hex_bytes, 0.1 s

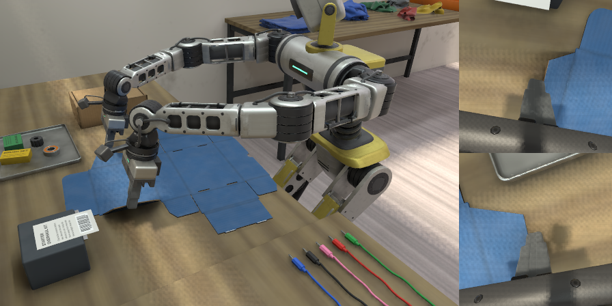R -358 593 1016, -24 96 -10, -41 -1 91, 0. L -212 546 697, -23 96 -12, -42 1 91, 0. Base. Camera 607, 1 51 86, 100 -1 0

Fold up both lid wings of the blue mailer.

800800800800800800FF980087E7EC7E67FD7FEFFF800800800
